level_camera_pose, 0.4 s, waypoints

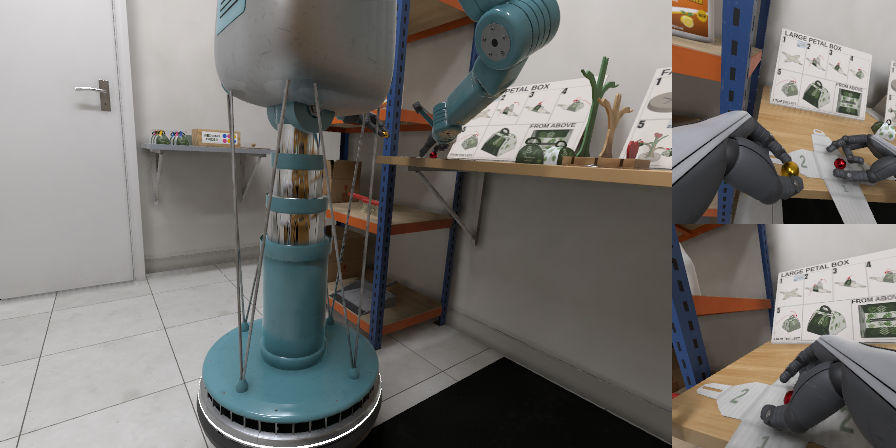R 282 -14 1053, -29 58 76, 81 -27 52, 22, tips 17 23 124, 15 76 125, 6 44 74. L 147 -66 1115, 61 58 -54, -66 -1 -75, 9, tips 15 -30 124, 15 -64 126, 6 -44 68. Base. Camera 785, 1 21 98, 100 -5 0
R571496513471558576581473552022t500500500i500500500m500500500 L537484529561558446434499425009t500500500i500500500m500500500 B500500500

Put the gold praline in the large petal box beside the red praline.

R569497512470559575581474552034t494492500i500497500 L537483529561558446434499425000t500497499i500503499m500500501
